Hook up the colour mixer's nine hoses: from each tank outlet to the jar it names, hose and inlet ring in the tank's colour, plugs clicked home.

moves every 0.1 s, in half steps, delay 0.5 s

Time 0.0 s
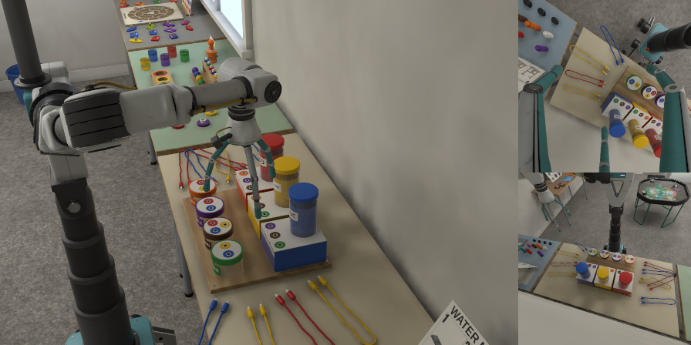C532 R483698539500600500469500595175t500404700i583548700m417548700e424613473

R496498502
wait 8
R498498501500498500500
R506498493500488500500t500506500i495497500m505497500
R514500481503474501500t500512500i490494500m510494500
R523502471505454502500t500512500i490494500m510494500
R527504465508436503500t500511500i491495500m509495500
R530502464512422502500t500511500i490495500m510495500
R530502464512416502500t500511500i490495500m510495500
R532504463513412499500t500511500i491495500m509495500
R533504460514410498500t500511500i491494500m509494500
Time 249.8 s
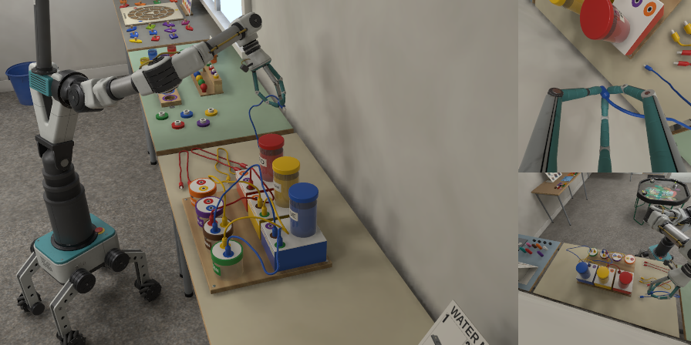C532 R508731723544585470470545584012t500487697i510506697m490507698e413682680

R463384483529506481500t500519493i469486485m531484484
R431418490523508488500
R404452494517508493500
R394474496512510497500
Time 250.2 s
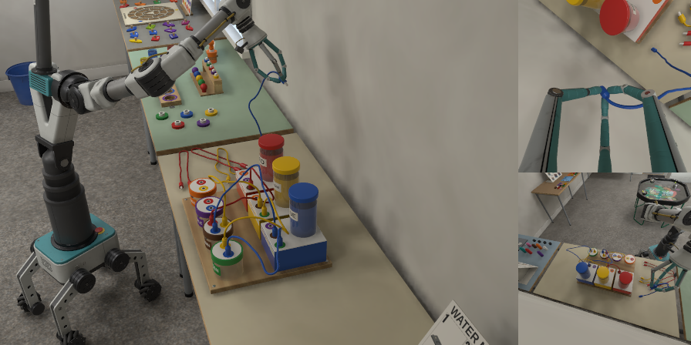C532 R509702718555583487476530592012t500487697i510506697m490507698e408680674

R388488497511510500500
R386494496509510501500e483532464
R386498496509510501500e473522461
R386498496507510501500e462508460
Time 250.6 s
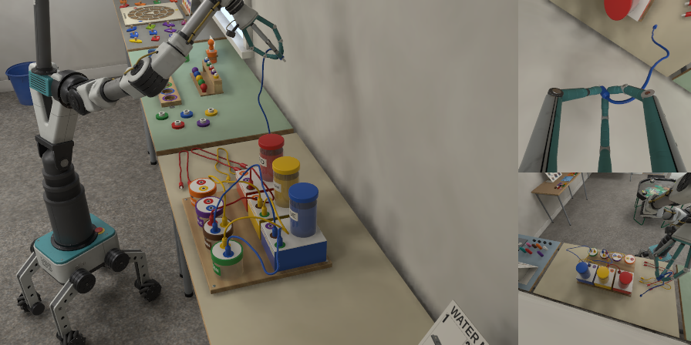C532 R505681716564577500482515597012t500487697i510506698m490507698e404679670

R386500496508510503500e452498457
R386500496508510503500e443490457
R387504495510510502500e431486453
R387510493510510502500e419484451
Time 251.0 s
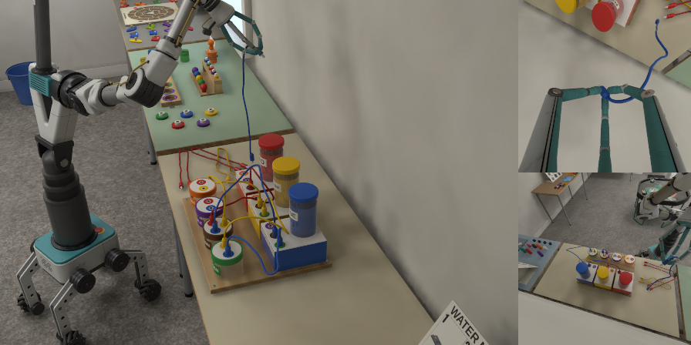C532 R487678715565576502488508599012t500487697i510506698m490507698e401685663

R387520495513510505500e412488450
R394534490515508509500t500518494i468486484e407500448
R421564472519506514500e407528443
R453592450523504519500e400552438
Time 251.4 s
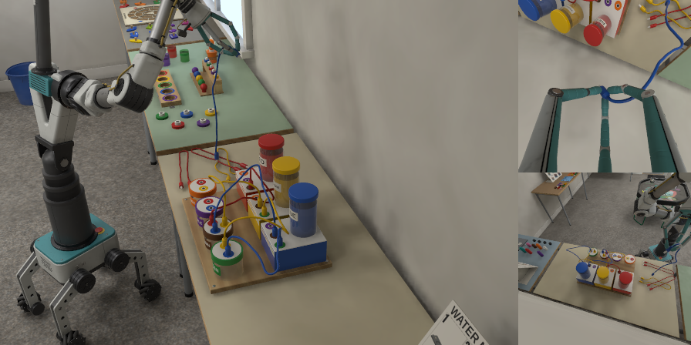C532 R468678714565576502493503600012t500487697i510506698m490507698e393685655

R478606422524504522500e393570436
R487604401525504524500e404584442
R487596386525502524500
R484590379524502522500
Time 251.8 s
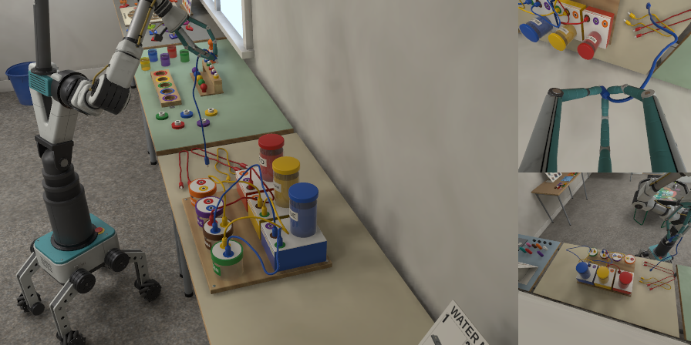C532 R449682713564577503500496600012t500487697i510506698m490507698e378682647

R484586372524502522500
R481582371523504525500i468487484m532485483
R480582374523502525500
R481584378524502527500e464564491
